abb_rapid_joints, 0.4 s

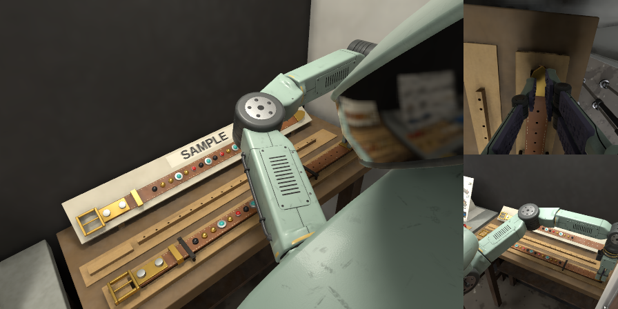R joints 16 109 92 76 71 92 -7, 560 -489 35, 0 0 -100, -100 -8 0, 12. Torso joints 580. Base. Camera 139 205 576, 67 -44 -60, -60 -80 -8
MoveAbsJ [16.2,109.2,92.0,76.2,71.0,92.5,-7.1], vmax, fine, tool0;
g_MoveTo 12.2;
Set_torso [579.5];
Set_base [0.0,0.0,0.0];

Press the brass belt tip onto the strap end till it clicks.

MoveAbsJ [16.3,110.0,91.4,75.7,70.3,93.3,-6.9], vmax, fine, tool0;
g_MoveTo 52.2;
Set_base [-0.1,0.0,0.0];
